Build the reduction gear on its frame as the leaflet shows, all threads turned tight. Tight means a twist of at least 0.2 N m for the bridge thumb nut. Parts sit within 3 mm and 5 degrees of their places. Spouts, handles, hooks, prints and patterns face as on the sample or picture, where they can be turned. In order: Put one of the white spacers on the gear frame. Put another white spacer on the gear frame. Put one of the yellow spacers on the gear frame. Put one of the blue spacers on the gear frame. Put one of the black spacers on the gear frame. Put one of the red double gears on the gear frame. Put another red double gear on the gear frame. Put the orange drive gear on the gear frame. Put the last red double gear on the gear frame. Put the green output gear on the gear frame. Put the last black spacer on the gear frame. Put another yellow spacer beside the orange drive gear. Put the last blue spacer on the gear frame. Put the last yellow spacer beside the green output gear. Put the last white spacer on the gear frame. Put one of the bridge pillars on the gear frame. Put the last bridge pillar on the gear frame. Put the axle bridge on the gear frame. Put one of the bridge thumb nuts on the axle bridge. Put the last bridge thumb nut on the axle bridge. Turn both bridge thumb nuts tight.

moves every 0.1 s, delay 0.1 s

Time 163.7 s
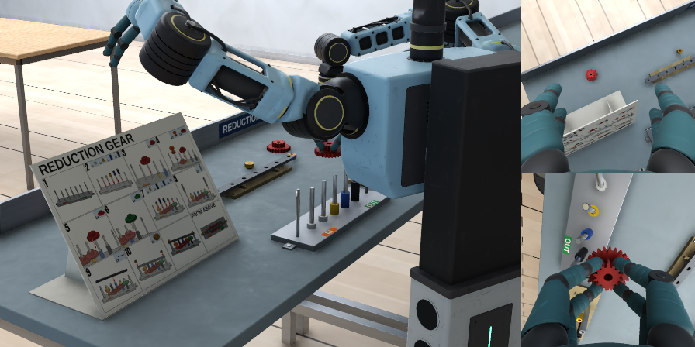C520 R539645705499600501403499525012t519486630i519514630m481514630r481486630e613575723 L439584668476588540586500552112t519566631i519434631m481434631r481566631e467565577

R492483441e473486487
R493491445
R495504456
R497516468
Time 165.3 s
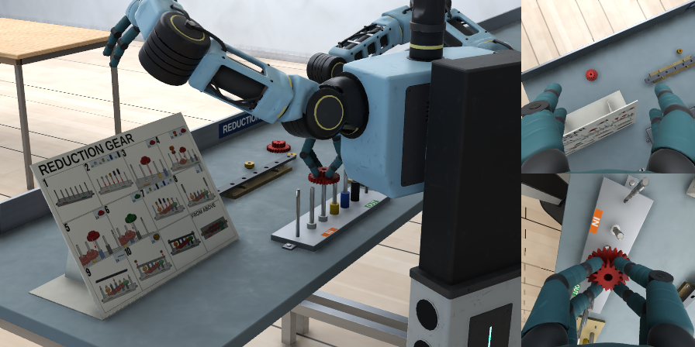C520 R535651676499600501403499524012t519486630i519514630m481514630r481486630e596574716 L439584668476588540586500552112t519566631i519434631m481434631r481566631e467565577

R501518500e494506499
R501526500e492509499
R501534500e490513499
R501537500
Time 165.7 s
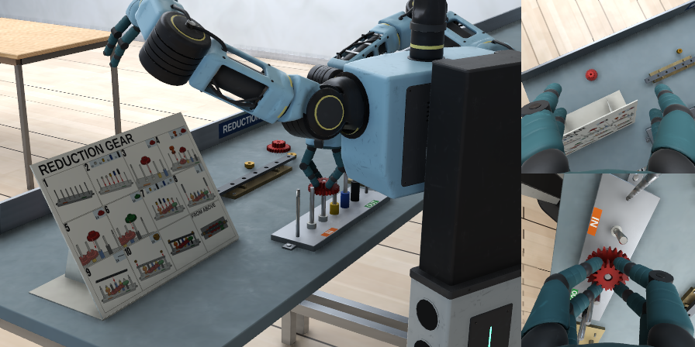C520 R535659675499600501403499524012t519486630i519514630m481514630r481486630e594576716 L439584668476588540586500552112t519566631i519434631m481434631r481566631e467565577

R501536500
R502528500
R501519500
R502509500
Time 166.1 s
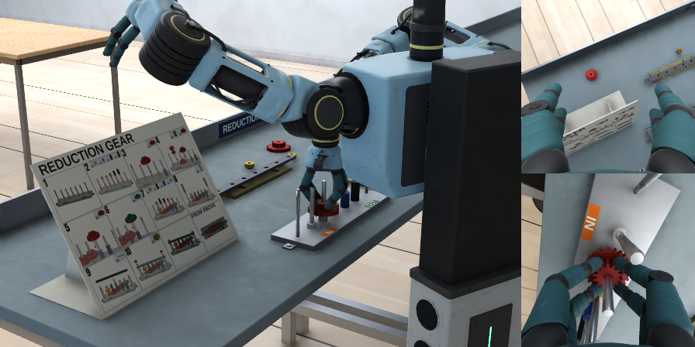C520 R535671675499600501403499524012t519486630i519514630m481514630r481486630e591582716 L439584668476588540586500552112t519566631i519434631m481434631r481566631e467565577

hold
hold
R501500500t499509496i501485493m501486494r501513494 L493500494500498500500
R501499500t500503499i500495498m500495498r500505498 L482500488500496500500
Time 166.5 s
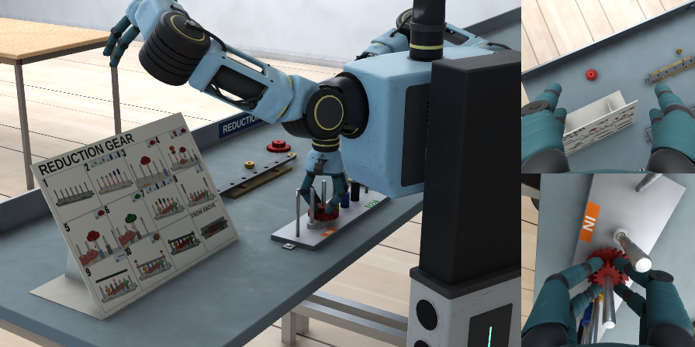C520 R535672675499600500403499524012t519486630i519514630m481514630r481486630e590583716 L439584668476588540586500552112t519566631i519434631m481434631r481566631e467565577

Rt500499500i500501500m500501500r500499500 L469500480501493500500
Rt500497500i500503500m500503500r500497500 L462499477500491500500
Rt500495500i500505500m500505500r500495500 L464499477500491501500
Rt499490500i500510500m500510500r500490500 L471499481500493501500
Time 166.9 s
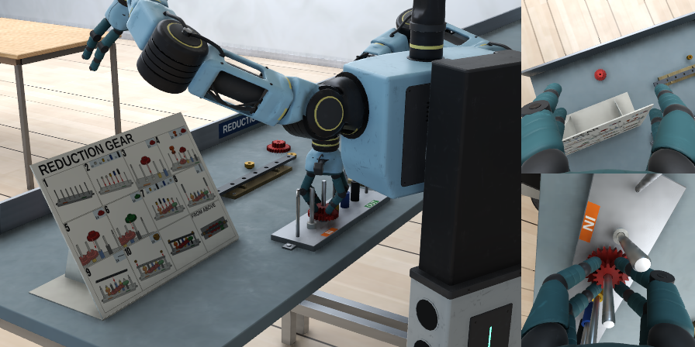C520 R535672675499600501403499524016t519484630i519516630m481515630r481484630e590583716 L427584661473588538581499559112t519566631i519434631m481434631r481566631e466567575

Rt499489501i500512501m500512501r500488501 L483499488500496501500
R501498500i500512501m500513501
R501492500t500498501i500504501m500505501r500497501
R501483499t500501500i500499500m500500501r500501500
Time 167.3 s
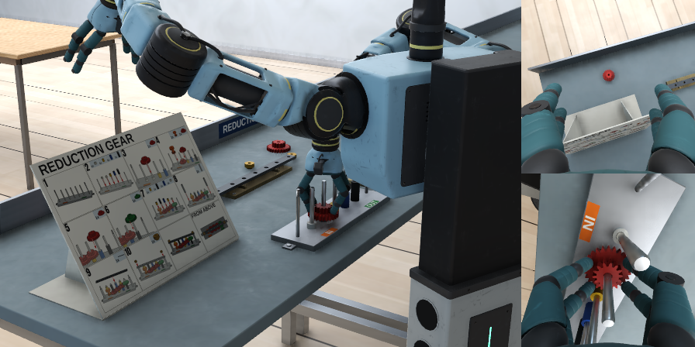C520 R535672676499600501403499524038t519473631i519527631m481527631r481473631e590583716 L421585657471588537578499563112t519566631i519434631m481434631r481566631e466569574

R501470499m500498500r500502500
R502461499m500498500e509480499
R502455500
R502455500
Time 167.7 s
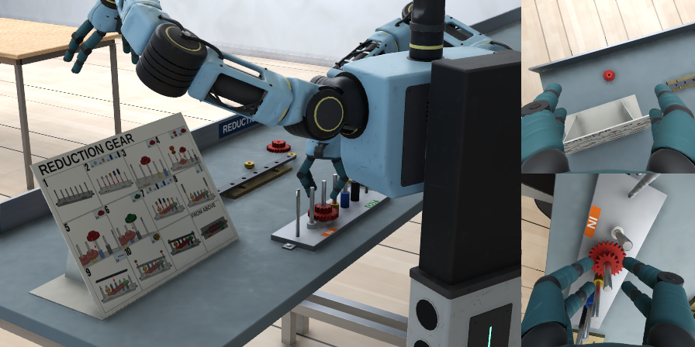C520 R535661675498600501403498524035t519474631i519525631m481526631r481474631e593579717 L421585657471588537578500563112t519566631i519434631m481434631r481566631e466569574

R501461500
R501470499
R501482499
hold
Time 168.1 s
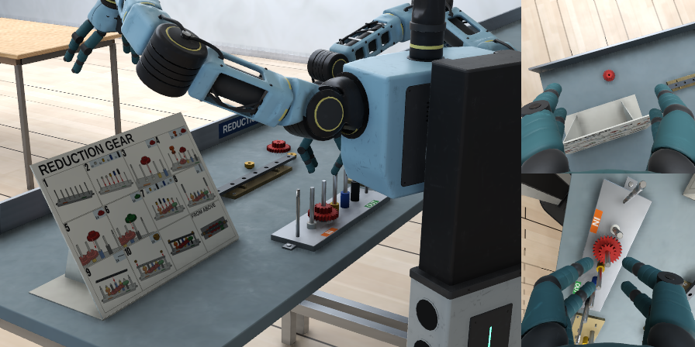C520 R535648675498600501403498524035t519474631i519525631m481526631r481475631e597572716 L421585657471588537578500563112t519566631i519434631m481434631r481566631e466569574

R501498500
hold
hold
hold
hold
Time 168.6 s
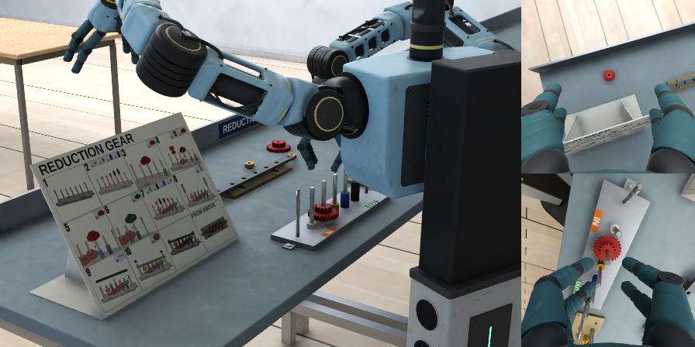C520 R535647676499600501403499524035t519474631i519525631m481526631r481475631e597572716 L421585657471588537578500563112t519566631i519434631m481434631r481566631e466569574

hold
R502500500
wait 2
B500500502
B501501510
B502503521
B503504532
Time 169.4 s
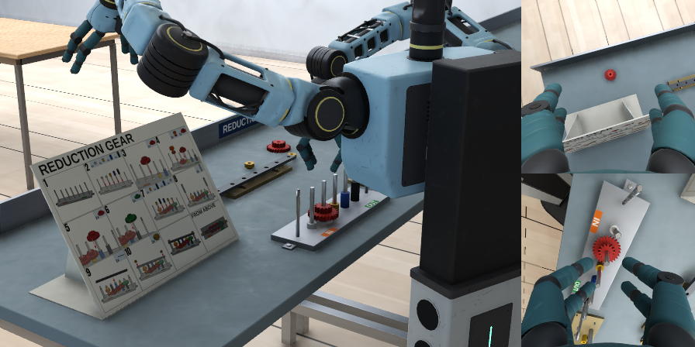C520 R534647675499600501402498522035t519474631i519525631m481526631r481475631e596572716 L420584655470588536577500564112t519566631i519434631m481434631r481566631e466569573

B504506541
B505507551
B506508559
B506509566
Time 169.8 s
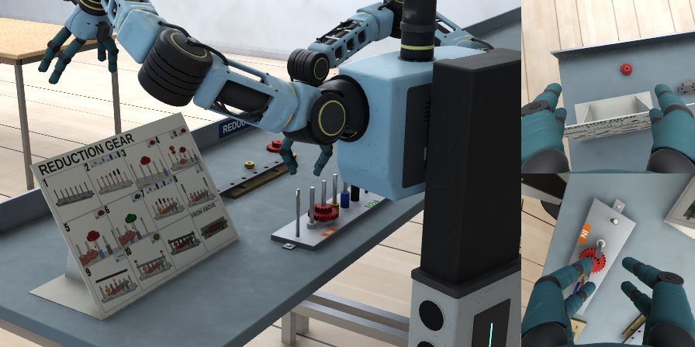C520 R522647668499600500400499509035t519474631i519525631m481526631r481475631e581572717 L412585633465588532568500574112t519566631i519434631m481434631r481566631e469569559

B507510572
B507510576
B507511579
B507511580
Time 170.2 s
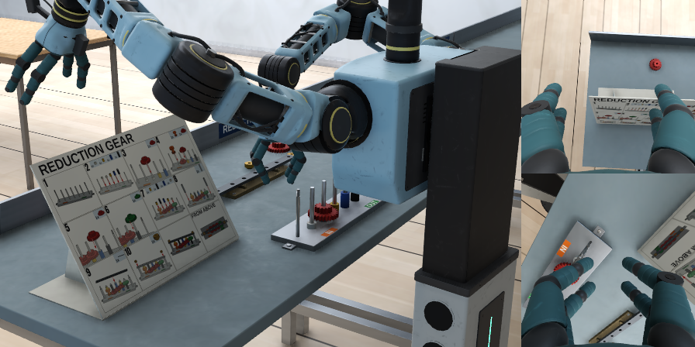C520 R507647653499600500401499487035t519474631i519525631m481526631r481475631e554572715 L407585595459588524550500587112t519566631i519434631m481434631r481566631e477569537

B507511581
B507511579
B507511575
B507510570
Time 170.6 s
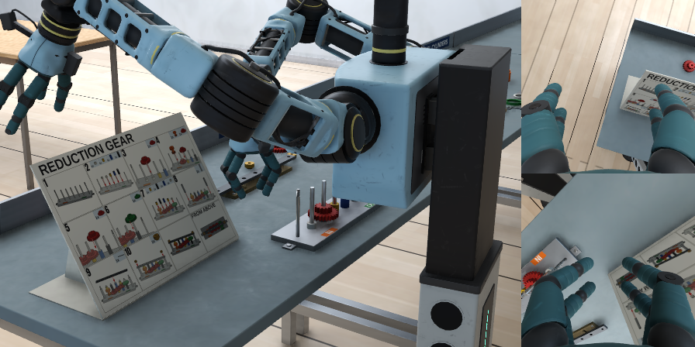C520 R494647634499600500407499464035t519474631i519525631m481526631r481475631e525572705 L411585554455588514528500596112t519566631i519434631m481434631r481566631e493569513

B506508564
B505507557
B504506549
B504506539
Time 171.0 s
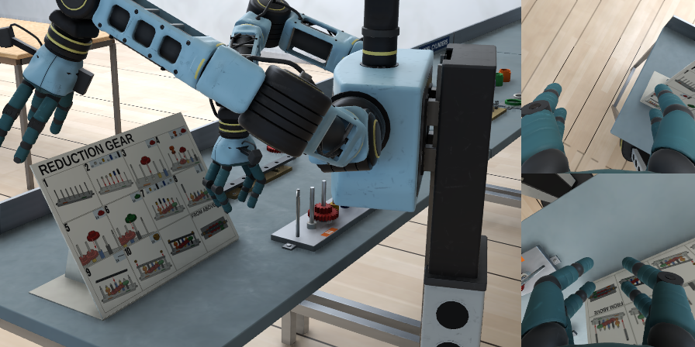C520 R487647617499600500415499448035t519474631i519525631m481526631r481475631e504572692 L420585523453588505510500599112t519566631i519434631m481434631r481566631e509569498

B503504529
R501500501 B502502518
hold
hold
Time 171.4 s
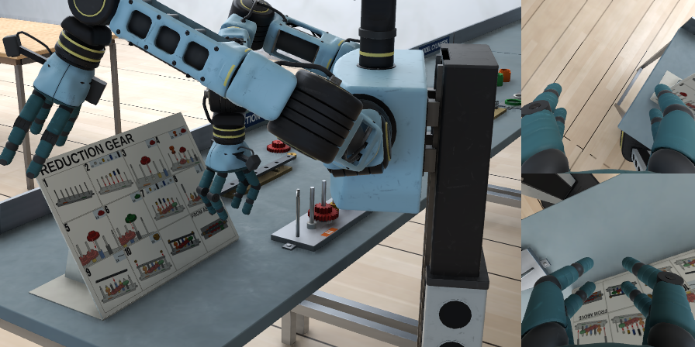C520 R485647610499600500419499441035t519474631i519525631m481526631r481475631e495572684 L426585511453588501502500600112t519566631i519434631m481434631r481566631e518569492

hold
hold
hold
R500487500499503499500t500494500i500507500m500506500r500494500
